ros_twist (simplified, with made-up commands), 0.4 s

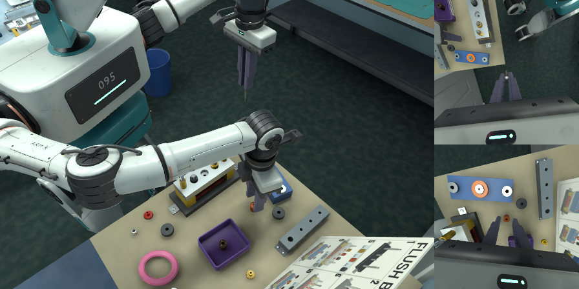R 525 46 48, 1 0 -100, 79 -61 1, 34. L 369 257 211, 0 0 -100, -95 30 0, 10. Base. Camera 677 -333 745, -37 53 -77, 84 55 -2

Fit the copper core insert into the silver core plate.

right_twist: {linear: {x: 0.000, y: 0.000, z: -0.054}, angular: {x: 0.00, y: 0.00, z: 0.00}}
right_gripper: {position: 0.034}
left_twist: {linear: {x: 0.000, y: 0.000, z: 0.000}, angular: {x: 0.00, y: 0.00, z: 0.00}}
left_gripper: {position: 0.001}
cmd_vel: {linear: {x: 0.000, y: 0.000}, angular: {z: 0.000}}
